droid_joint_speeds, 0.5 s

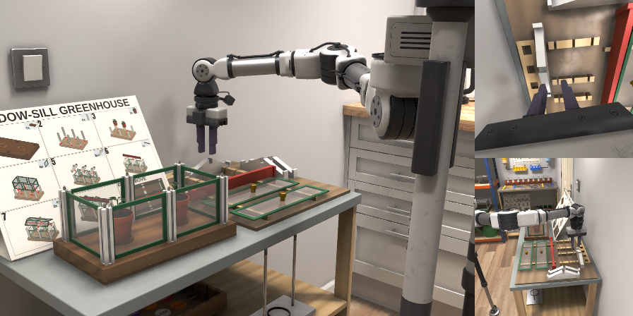R joints 43 101 -99 72 103 -85 110, 855 -82 95, -1 0 -100, -99 -13 0, 28. Torso joints 604. Base. Camera -202 957 446, 65 -72 -25, -74 -67 1

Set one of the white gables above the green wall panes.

[-0.05, -0.05, -0.02, -0.22, -0.01, -0.01, 0.04, 0.74, 0.000, 0.000, 0.000, 0.000]
